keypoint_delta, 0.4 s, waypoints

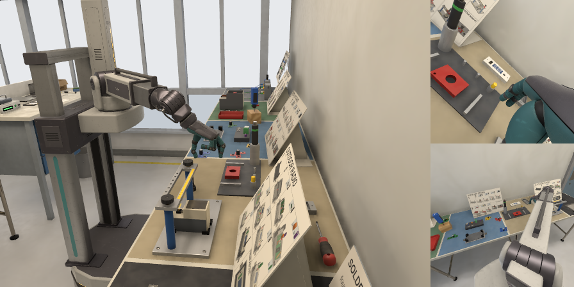R -38 432 1089, 2 100 0, 100 -2 -3, 76, tips 15 2 122, 24 93 122, 6 93 122, -8 31 78, -18 32 70. Base. Camera 587, -1 34 94, 100 3 0

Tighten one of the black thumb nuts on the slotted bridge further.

R434438407493500496502501508t501500499i499501500m500501500r500500500l500500500 B500500500
